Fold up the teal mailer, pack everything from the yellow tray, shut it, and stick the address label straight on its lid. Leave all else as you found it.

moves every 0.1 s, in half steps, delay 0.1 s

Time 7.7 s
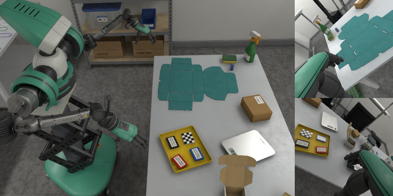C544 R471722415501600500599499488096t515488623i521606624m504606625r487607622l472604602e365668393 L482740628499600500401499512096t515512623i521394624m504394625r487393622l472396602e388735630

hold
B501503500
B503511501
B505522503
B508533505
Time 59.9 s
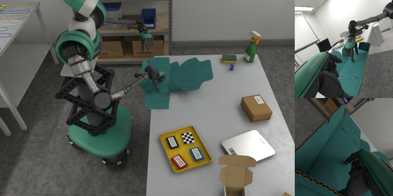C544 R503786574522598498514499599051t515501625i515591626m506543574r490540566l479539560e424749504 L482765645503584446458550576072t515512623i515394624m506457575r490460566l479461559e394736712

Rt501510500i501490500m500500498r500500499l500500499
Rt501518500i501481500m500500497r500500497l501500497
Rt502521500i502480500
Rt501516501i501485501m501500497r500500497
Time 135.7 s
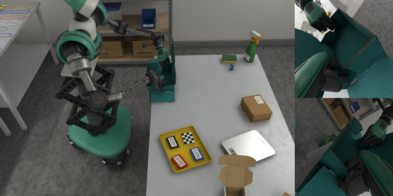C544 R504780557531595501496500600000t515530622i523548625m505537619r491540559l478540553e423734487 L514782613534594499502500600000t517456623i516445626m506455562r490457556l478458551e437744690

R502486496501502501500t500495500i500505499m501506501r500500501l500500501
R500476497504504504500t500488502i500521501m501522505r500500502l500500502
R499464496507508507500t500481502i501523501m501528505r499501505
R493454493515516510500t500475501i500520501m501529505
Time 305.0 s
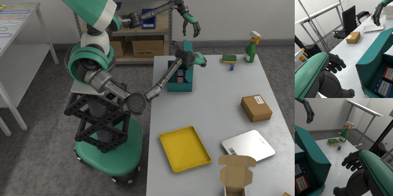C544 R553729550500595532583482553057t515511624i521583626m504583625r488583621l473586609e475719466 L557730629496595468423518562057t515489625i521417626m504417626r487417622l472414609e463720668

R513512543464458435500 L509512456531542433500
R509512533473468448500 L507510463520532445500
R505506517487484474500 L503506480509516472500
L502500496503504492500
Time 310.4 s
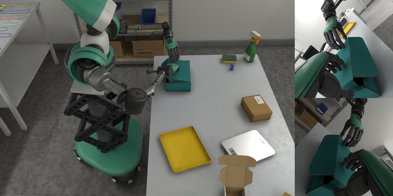C544 R524763569523594523521472594058t515510624i522583626m504583625r488583621l472585609e475708460 L526765614519594473493528596057t515489624i521417625m504417625r487417622l473415609e439733673

R544408497499528501500 L553416495506474500500i499500500
R541412514504520502500t500495500i499505500m500505500r500506500l501503500 L566436482504482502500t500505500i499496500m500495500r500495500l500495500
R531416534511508500500t500489500i499511500m500511500r500511500l500511498e519474523 L579460464504496504500t500511500i500490500m500489500r500489500l500493499
R514418556520492498500t500488500i500512500m500512500r500512500l500511497e519478526 L587484443505512506500t500513500i500488500m500488500r500488500l500492498
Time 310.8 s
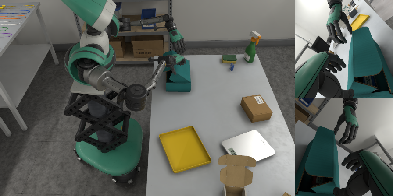C544 R531745569526595519538473589059t515510624i521584626m504584625r488585622l473586609e477703461 L537749613522595480478525594058t515490624i521416626m504416625r487416622l472413609e448729672

R496418569527480497500 L592502428507526507500t500509500l500493497
R482422577533472497500 L586520422507534507500m500496500
R475432578533470497500 L578534422507534507500
R472454567530476497500 L557552438504526504500
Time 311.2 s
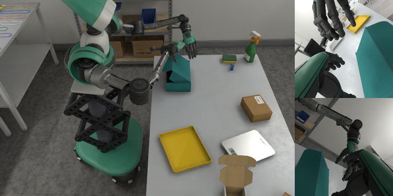C544 R531728583524590537527457586083t515498624i521596626m504596625r488596622l473597606e481700467 L554749600513597481491520598082t515502624i521405626m504405625r487404622l473405607e472728654

R463482551521482496500 L532574461503518503500
R452516534514488498500 L511588482
R443546521e493522493 L497592494
R453548508503498500500e493514490 L494584500
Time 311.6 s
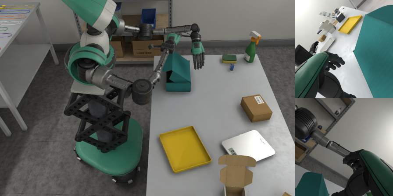C544 R524724595519582554514444581083t515498624i521596626m504596625r488596622l472597606e482706471 L562763591507598482504518598083t515502624i521404626m504404625r487404622l473405607e483727640

R474528502 L493574501
L494550500
L496526501
hold
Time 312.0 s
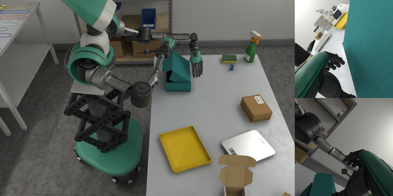C544 R518730596519581555513442581083t515498624i521596626m504596625r488596622l473597606e481708469 L561778590508598482504518598083t515502624i521404626m504404625r487404622l473405607e481732638

L499498501500502500500
L500498500
hold
hold
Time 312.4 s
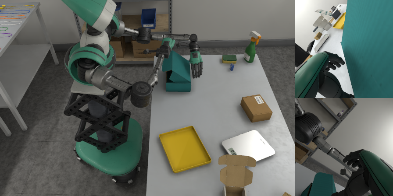C544 R518730596519581555513443581083t515498624i521596626m504596625r488596622l472597606e481708469 L561779591508598482505518598083t515502624i521404626m504404625r487404622l473405607e481732638

R491514503 L493498501
R486530502500498500500 L487498504500498500500
R483540502 L484500507
R489540502 L486500505
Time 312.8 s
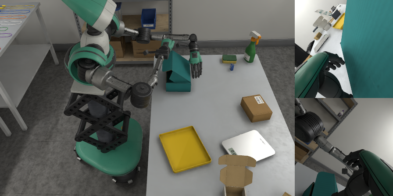C544 R517733596518582555513443581083t515498624i521596626m504596625r488596622l472597606e481709469 L560779591508598482505518598083t515502624i521404626m504404625r487404622l473405607e480732639

R494542503 L491498503
R501544501
R510544499
R514542498
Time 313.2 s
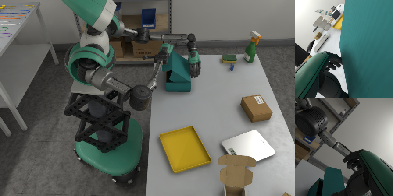C544 R515742597518581555513442581083t515498624i521596626m504596625r488596622l472597606e480714470 L558779592508598482504518598083t515502624i521404626m504404625r487404622l473405607e478734641

R523540498 Lt501500500
R528538498t497500500
R531534498497498500500
R528532501493496501500t495500500
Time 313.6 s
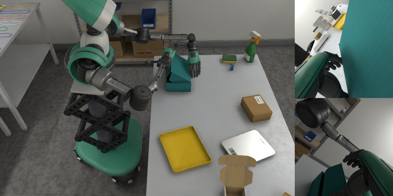C544 R519750596518582555513443581083t519498624i521596626m504596625r488596622l472597606e480715472 L558779592508598482504518598083t514502624i521404626m504404625r487404622l473405607e478734641

R518530505487494501500t494499500
R508532506483494499500t492499500
R496536507482494501500t491499500e515482522 Li501499500
R490534507483496502500t490499500 Lt502500501i502499500
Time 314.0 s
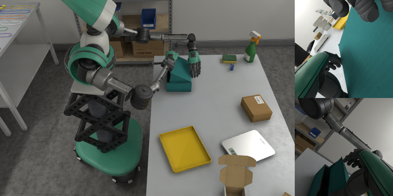C544 R523756597515586549511450586083t520498625i521596626m504596625r488596622l472597606e482717476 L558779592508598482504518598083t514502624i520405626m504404625r487404622l473405607e478733641

R491524503489496500500t490500499
Rt495503500i499497500m500499500 Lt503500501
R503504500t497509501i499494501m500497500
Rt497514501i499491501m500496500 Lt502494501i501502500m500501500
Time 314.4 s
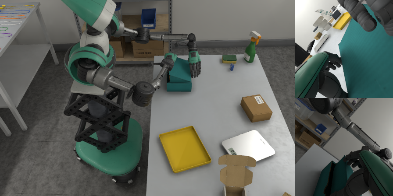C544 R521761597514589543510455589085t518497625i521599625m504596625r488596622l472597606e483715478 L558779592508598482504518598085t514504625i520404626m504404625r487404622l473405607e478733640

Lt501488501i501505501m500503500
Rt496510500 Lt502483501i500507501m500504500
Rm501499500
Rt495501500i500495501 L497502500t502495500i501503500m500501500
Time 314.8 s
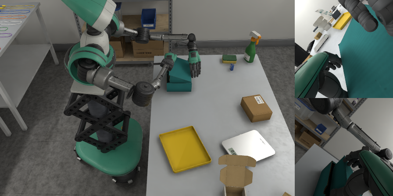C544 R521761597514589543510455589076t520505625i521597625m503594625r488596622l472597606e483715478 L558778592508598482504518598073t514495625i520407626m504407625r487404622l473405607e478733640

R503502500496500501500t495499500i500496501m501500500 Lt501502500i501501500m500499500
R499504501491508505500t495497500e504488504 Lt501506500i501499500m500498500
R491508503488520511500i499497500m500501500e505492506 Lt501507500i501498500
R487510504485530514500t494497499i499498500e500508506 Lt501507500i501498500m500498500
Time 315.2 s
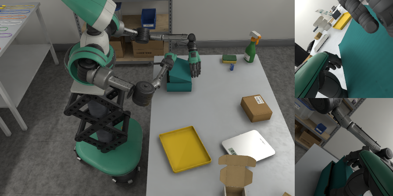C544 R520761597513590542512457589076t521504625i522597625m504594625r488596622l472597606e483714478 L558778592508598482504518598069t514492625i519409626m504407626r487404622l473405607e478733640

R486512502485538516500t495497499e494530508 Li502498500
R487514501487540515500t498495499i499499500m500501500 Lt502505499
R489520500490536512500m500501500
R492522500493528510500i498499501 Lt502500500i501500500
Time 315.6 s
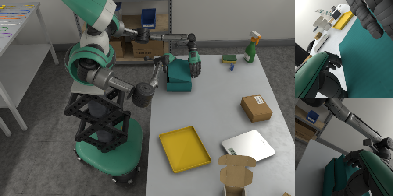C544 R517764598511594531537467587081t515500625i523597625m504595625r488596622l473597606e482719479 L558779592508598482504518598077t513498625i520407626m504405626r487404622l473404607e478733641

R494514500497516506500t500499500
Ri498498501 Lt501500500
Lt501502500i500499500
R500504500 L500500500
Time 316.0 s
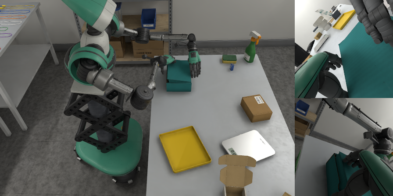C544 R516767597511596527549471582084t515497624i521597626m504596625r488596622l473597606e481724481 L558779592508598482504518598077t514498625i520406626m504405625r487404622l473404607e478734641

R497524500497506503500
R496546498494512505500i500497500
R496540498 Lt501498500i501501500
R497516500497504503500i501499500m500499501 Lt501497500i501502500
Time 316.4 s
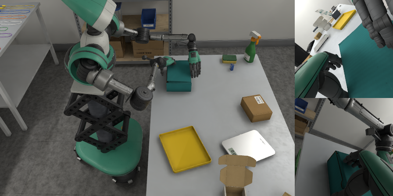C544 R516771597510596525553473581084t515497624i520596626m504597625r488596622l473597606e480727482 L558779592508598482504518598079t514500625i520405626m504405625r487404622l473404607e478733640

R499504499i501502500 Lm500501500
Lt501499500
Rm499497501 Lt501501500i500499500m500500499
Lt500502500m500499500
R499500499m499496501 L501494501t500503500i500498500
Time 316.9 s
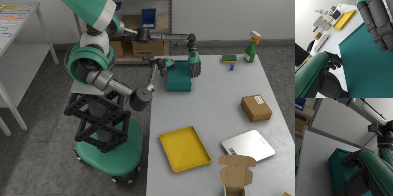C544 R515772597510596525554474580084t515497624i521596626m504598625r488596622l473597606e479728482 L558779592508598482504518598076t515497625i520407626m504406625r487404622l473404607e478733640

R491476487 L510468507
R483446473 L518438516
R476416457m500499500 L519416532t501503500i501499500m500499500
R471406442m500501500e496452440 L511412547
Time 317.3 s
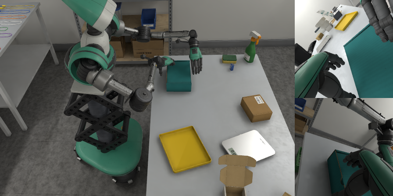C544 R513766593510597524555474580083t515497624i521596626m503594626r488596622l473597606e479726479 L560771594508598482504518598080t514500625i520405626m504405625r487404622l473404607e480731641

R470400435500500500500m501502499e492444433 L503416568
R470406438e488446437 L496426583
R479438460 L493436595
R491474484 L490444594
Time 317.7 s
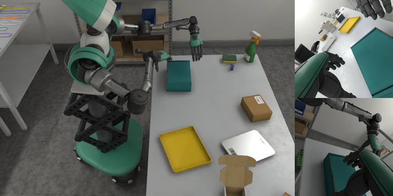C544 R507747581511596524555474580083t515497624i521596626m504596625r488596622l473597606e477716466 L561754608508598482504518598084t515503625i521404626m504404625r487404622l473404607e481724646

L494464563
hold
hold
hold
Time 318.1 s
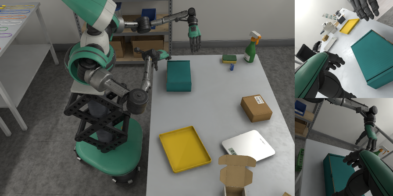C544 R507746580510597524555475580083t515497624i521596626m504596625r488596622l473597606e477714464 L560748619508598482504518598084t515503625i521404626m504404625r487404622l473404607e480720651

hold
L499500501
hold
L500500503
